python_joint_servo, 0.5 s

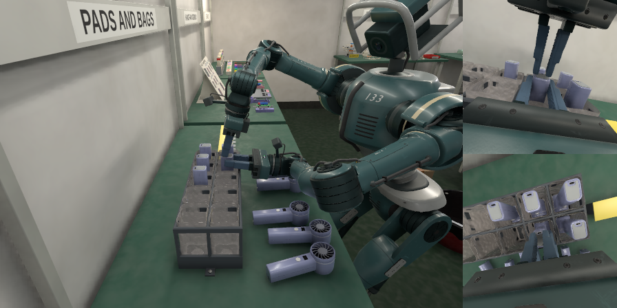R joints 115 10 -108 82 102 -79 80, 523 -11 987, 26 -5 -96, -19 -98 0, 13. L joints 81 17 -114 113 -26 -93 110, 515 -10 956, 98 -18 13, -18 -98 -1, 29. Torso joints 319. Base. Camera 620 726 1351, -14 -88 -45, -99 16 -2
right.servo_j([2.016, 0.176, -1.885, 1.427, 1.776, -1.371, 1.388])
right.gripper.move(0.013)
left.servo_j([1.414, 0.305, -1.986, 1.970, -0.455, -1.624, 1.917])
left.gripper.move(0.029)
torso.move(0.319)
base.move(0.000, 0.000, 0.000)

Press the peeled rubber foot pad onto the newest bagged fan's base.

right.servo_j([2.065, 0.169, -1.865, 1.386, 1.826, -1.421, 1.347])
left.servo_j([1.413, 0.304, -1.987, 1.969, -0.456, -1.625, 1.916])
left.gripper.move(0.039)
